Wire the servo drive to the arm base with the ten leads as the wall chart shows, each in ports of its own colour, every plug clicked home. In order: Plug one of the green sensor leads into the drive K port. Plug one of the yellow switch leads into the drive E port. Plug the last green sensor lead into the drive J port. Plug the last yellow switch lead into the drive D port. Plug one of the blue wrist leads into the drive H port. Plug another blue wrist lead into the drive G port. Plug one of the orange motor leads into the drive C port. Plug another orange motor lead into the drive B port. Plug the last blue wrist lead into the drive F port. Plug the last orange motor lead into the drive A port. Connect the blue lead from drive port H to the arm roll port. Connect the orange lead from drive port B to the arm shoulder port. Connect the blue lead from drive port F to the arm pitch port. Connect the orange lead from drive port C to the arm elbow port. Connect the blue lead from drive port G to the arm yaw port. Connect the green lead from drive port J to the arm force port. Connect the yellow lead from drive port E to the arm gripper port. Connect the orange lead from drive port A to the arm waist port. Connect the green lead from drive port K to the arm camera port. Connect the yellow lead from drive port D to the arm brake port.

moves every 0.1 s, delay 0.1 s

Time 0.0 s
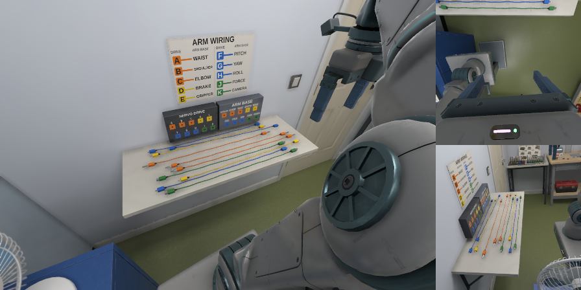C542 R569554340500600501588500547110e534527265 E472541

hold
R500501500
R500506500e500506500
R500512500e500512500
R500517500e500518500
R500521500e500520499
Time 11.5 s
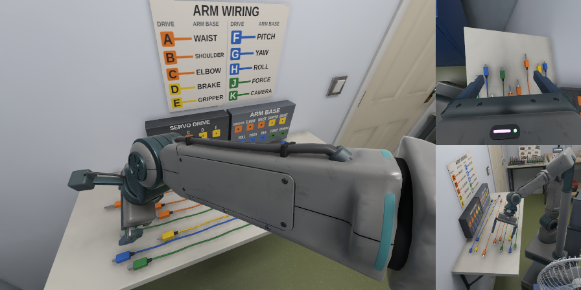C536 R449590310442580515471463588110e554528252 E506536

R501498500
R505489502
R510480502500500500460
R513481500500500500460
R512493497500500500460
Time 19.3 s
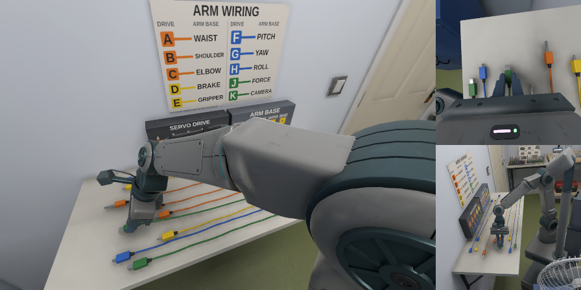C536 R444612314453587484468500595013e533528270 E506536

hold
R500489500
R502477502500502500500
R512468511500508500500
R524466521500515500500
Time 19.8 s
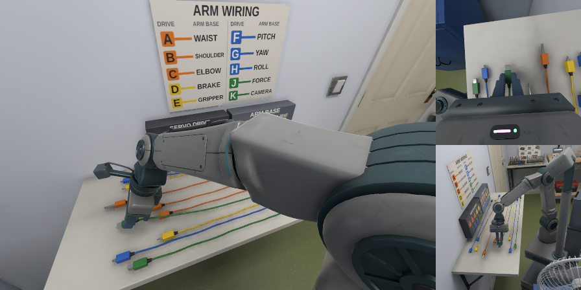C536 R446604316452587486473500596013e537527267 E506536

R535471531500522500500
R541479536500527499500
R544487539500530499500
R545491540500530499500
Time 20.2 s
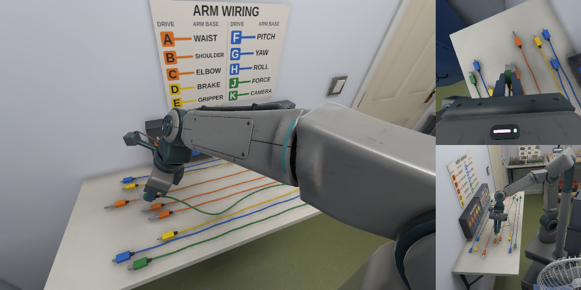C536 R462594330450587504509500600013e546527261 E506536

R545495540500530500500
R544499540500529499500
R544503539500529499500
R545505540500529499500
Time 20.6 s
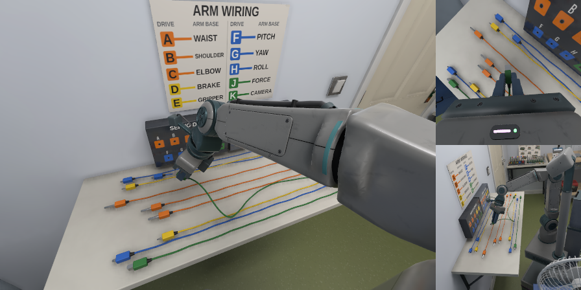C536 R481593347457587523549501587013e549527257 E506536

R545509540501530500500
R545512540501530499500
R544514541500529499500
R542515543500528500500
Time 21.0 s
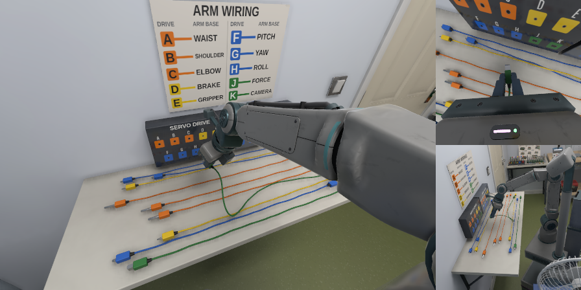C536 R497597361468587538578501563013e548527258 E506536

R533514543500524500500
R523512539500519500500
R510509529500511499500
R501505520
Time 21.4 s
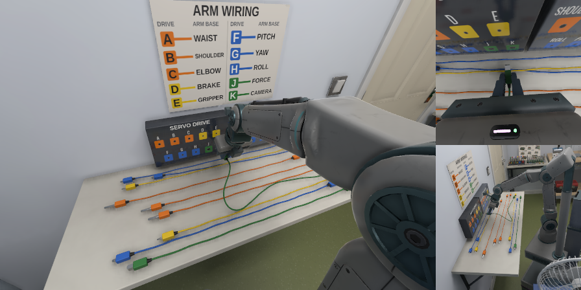C536 R510603379482587545594501535013e541527270 E506536

R497501511501501500500
R497501507
hold
hold
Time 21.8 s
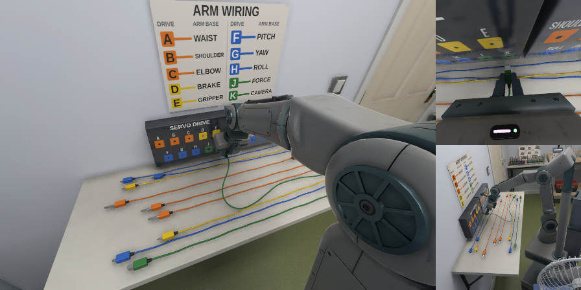C536 R509604383483587546594501534013e540527273 E506536

R500500500
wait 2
R501500502
R502500504499500500500
R500500507
